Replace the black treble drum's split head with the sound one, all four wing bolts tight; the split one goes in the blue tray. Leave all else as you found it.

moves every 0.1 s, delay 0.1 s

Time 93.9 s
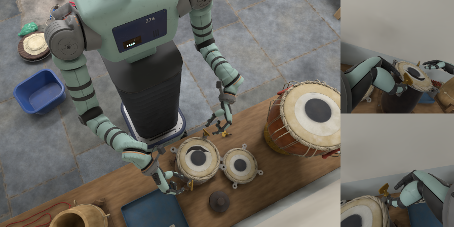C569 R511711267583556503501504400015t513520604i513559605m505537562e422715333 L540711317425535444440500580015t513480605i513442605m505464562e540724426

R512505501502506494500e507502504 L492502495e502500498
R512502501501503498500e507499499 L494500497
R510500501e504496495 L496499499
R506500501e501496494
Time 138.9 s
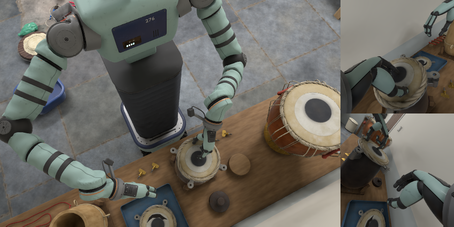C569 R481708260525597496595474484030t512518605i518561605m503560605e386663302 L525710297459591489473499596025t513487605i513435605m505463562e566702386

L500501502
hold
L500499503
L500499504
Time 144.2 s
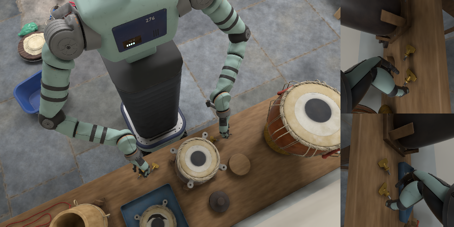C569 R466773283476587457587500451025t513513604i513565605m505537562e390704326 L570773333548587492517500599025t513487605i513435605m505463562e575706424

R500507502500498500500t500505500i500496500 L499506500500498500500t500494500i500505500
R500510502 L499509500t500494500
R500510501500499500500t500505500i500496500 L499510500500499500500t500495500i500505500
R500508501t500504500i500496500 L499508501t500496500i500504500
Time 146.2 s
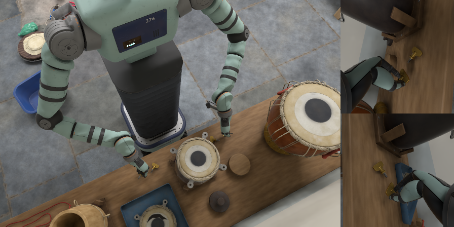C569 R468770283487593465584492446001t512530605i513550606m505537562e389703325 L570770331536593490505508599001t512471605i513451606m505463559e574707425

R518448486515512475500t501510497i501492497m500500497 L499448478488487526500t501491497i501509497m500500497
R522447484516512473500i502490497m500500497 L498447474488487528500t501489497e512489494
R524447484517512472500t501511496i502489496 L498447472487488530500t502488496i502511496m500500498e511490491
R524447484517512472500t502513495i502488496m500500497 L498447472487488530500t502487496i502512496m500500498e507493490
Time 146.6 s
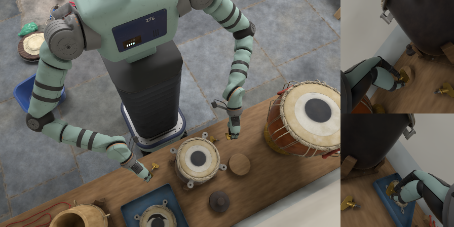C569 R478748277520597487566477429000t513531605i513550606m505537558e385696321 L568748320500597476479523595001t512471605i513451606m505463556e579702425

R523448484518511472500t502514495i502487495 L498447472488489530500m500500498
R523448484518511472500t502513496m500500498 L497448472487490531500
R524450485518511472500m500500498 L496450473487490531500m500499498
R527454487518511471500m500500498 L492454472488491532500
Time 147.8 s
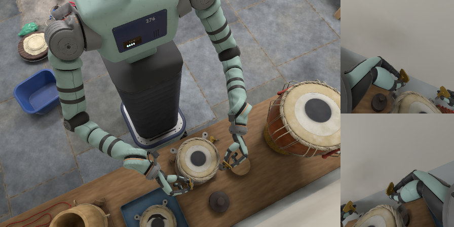C569 R517708266596526510511500401000t513532605i514550606m505538553e411710325 L552708283432526431429500570001t513470604i513451606m505462552e564711403

Rt501506498i500494498m500500501 L498500500500500500500t501495498i501506498m500501502
Rm500499502 Lt501494498
Lt501493498m500501502
R500499501t501507497 Lm500500502
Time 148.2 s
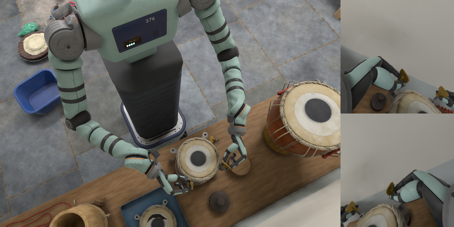C569 R518709267596525509510500400000t513531605i513551606m505537554e412711326 L551709283432525431428500570001t513471604i513451606m505463554e562712402

R500500501 L500499502499500500500
R500501501 L501500502
R499502502 L501502502499500501500
R499502502 L500502502
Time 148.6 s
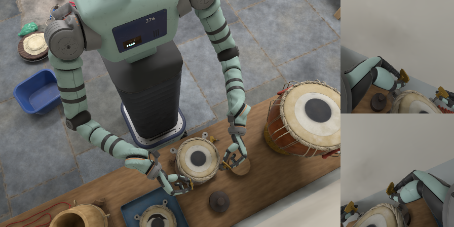C569 R518709267596525509510500400000t513531604i513551606m505537555e413711326 L551709283432524430428500570001t513471604i513451606m505463556e563712403

R499502501 L499503501
R499502501 L499503501
R499502502 L499502501
R500502502500499500500 L499502501500501500500
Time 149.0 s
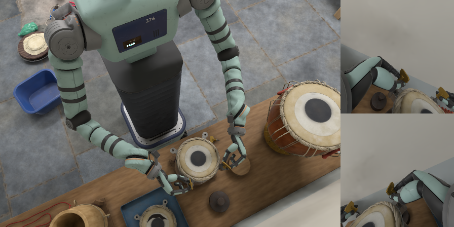C569 R517711267596525509510500400000t513531604i513551606m505537555e412711327 L551711283432523430428500570001t513471604i513451606m505463556e563712403

R500502501499495500500 L499501501500505500500
R500501501499491500500 L498500500500509500500
R501500501500490500500t501507498i501492498m500500501 L496499499499511500500i501507498
R500500499500491500500t501508498i501491498 L498500499500510500500t502492498i501509498
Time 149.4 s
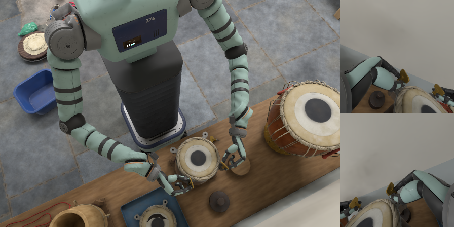C569 R518713268595525518519500402000t513531604i513551606m505537555e409706321 L550712283426523437435500576001t512470604i513451606m505463556e570706402

R501499501500490500500t502509497i502490497m500500499 L494500497501508500500t503491497i501510497m500500499e542435473
R500499501500490500500 L500500500501507500500t503490497i502512496m500500498e537420465
R499500499500490501500t502510497i502489496 L511501504501508499500t503489496i502513495
R498501498500489501500t501511497i501488496m500501499 L508501504501512500500m500500498
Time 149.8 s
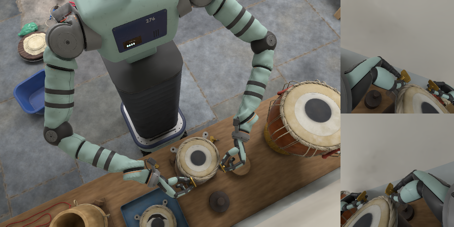C569 R518713268592524530531499405000t513532604i513551606m505537554e406690307 L549713282420523445444501583000t513470604i513451606m505463555e588680392

R496500497500491501500t501512496i501487496 L502501503501510500500
R497500499i502487496 L500502503501505499500t500488496
R500500502500498501500i502488496m500500499
R499497502500500500500i502489496 L498497502500500500500
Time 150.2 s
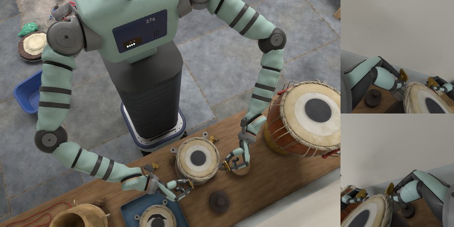C569 R518714266588524540542500409000t513531605i513549606m505538553e410672298 L552714283414523455454500589000t514470604i513452606m505463553e589666384

hold
R499498502
hold
hold
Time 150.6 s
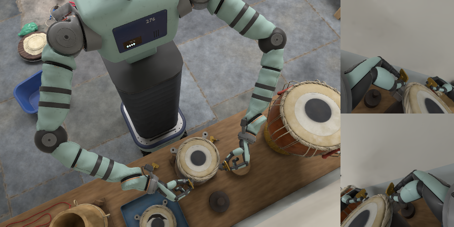C569 R518714267588524540542500409000t513531605i513549606m505538553e410672298 L552713283414523455454500589000t514470604i513452606m505463553e589666384

hold
R499498502500500501500 L499499502501500499500t500490497i502510497
L499500502t499493498i501507498
L499500501500501500500i501508497
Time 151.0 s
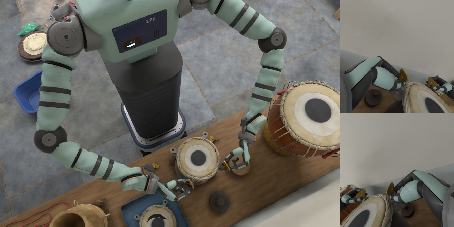C569 R518714267588525540542500409000t513531605i513550606m505538553e410672298 L552713283414524455454500589001t514470604i513451606m505463553e589666385

L499500501i501508498
Lt501494498i501506498m500500501
hold
Lm500500502
hold
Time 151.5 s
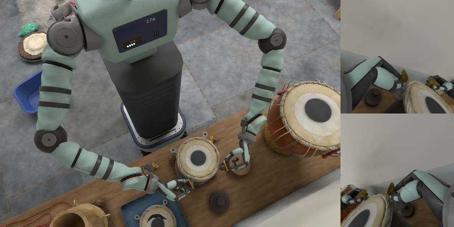C569 R518714267588525540542500409000t513531605i513550606m505538553e410672298 L552714283413523456455500589001t513471604i513451606m505463554e589666384

Rt502512496i501490497
Rt502508497i501494498 L499499501
Rt501506499i500496499m500500501 Lt500495499i501505499
Rt500502499i500498499m500500501 Lt500498500i500502500
Rt500499500i500499500m500500499 Lt500501500i500499500
Rt500499500i500501500m500500499 Lt500501500
Rt500498500 Lt500502500i500498500
Rt500498500i500502500 Lt500503500i500497500
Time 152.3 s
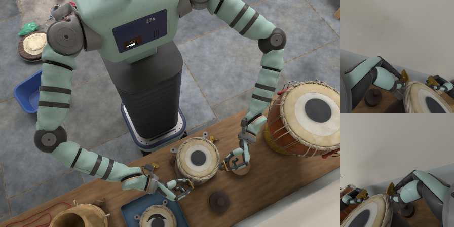C569 R518714267588525540542500409003t513530605i513552606m505538552e410672298 L552714283413523456455500589002t513472605i513450606m505463555e589666384

Rt501494500i500504500m500500501 Lt500506500i499493500m500500501
Rt501488500i500510499m500498503 Lt499512500i499487499m500500502
Rt500485500i500514499m500499506 Lt499514500i499486499m500499503
Ri500510499m500500504 Lt500509500m500499503
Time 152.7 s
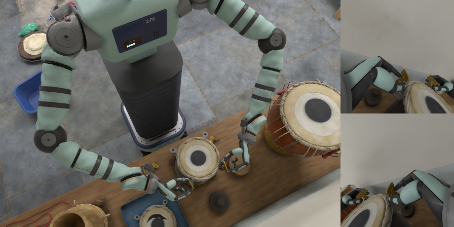C569 R517714267588525540542500409010t513524605i513556606m505537553e410672298 L552714283413523456455500589012t513478605i513443606m505463556e589666384

Rm500500505 Li500496500m500501504
Rt500494500i500501500m500500505 Lt500504500m500501504
Rt500494500 Lt500504500
Rt500493500 Lt500505500
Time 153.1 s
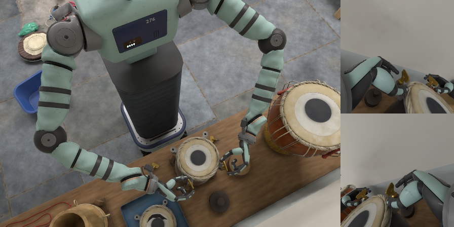C569 R517714266588525540542500409022t513516604i513566605m505536560e410672298 L552714283413523456455500589023t513485604i512434605m505463561e589666384

Rt499493500
hold
Lt500505500
Rt499499500
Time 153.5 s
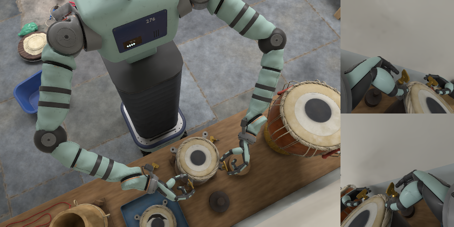C569 R518714267588525540542500409029t513510604i513566605m505537562e410672298 L552714283413523456455500589025t513486604i512434605m505463562e589666384

Rt499500500
R498498500t499501500 L499498502
R497498499t499502500 L501498502
R492497497t499502500 L506497503500500499500
R487496495499500501500t500502500 L512496506500501498500t500501500
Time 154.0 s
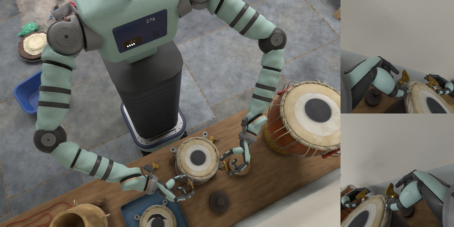C569 R517714266588525540542500409028t513511604i513566605m505537562e410671298 L553714283413523456455500589028t513489604i512434605m505463562e589666384

R478494494495498504500t500502500 L518495514501502494500t500498500
R469494496491496509500 L522494522501504488500t500497500
R462498502485493515500 L522497531502508480500
R458503509480490520500 L519502538503511472500
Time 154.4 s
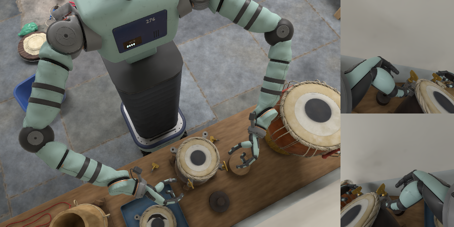C569 R505713263583538540545495411026t513513604i513566605m505537562e404664297 L561713291415536461459505591027t513488604i512434605m505463562e592660388

R462514516475489524500 L511513539502512466500
R470526523473488526500 L501525537502513463500
R480538529472488527500 L491538533501513461500
R488547532471488527500 L483547529501512461500
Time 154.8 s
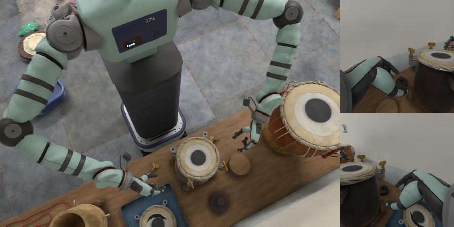C569 R489723271555578529563483424026t512513604i513566605m505537562e393655298 L566723307440576475482518597026t513487604i512434605m505463562e597650397

R493550531472490526500 L480550526501510461500
R494552529472491526500 L481552524501508461500
R495555527472493527500e521540506 L483554521503506461500
R496556524473495527500e531541507 L484555517504504461500e478548489
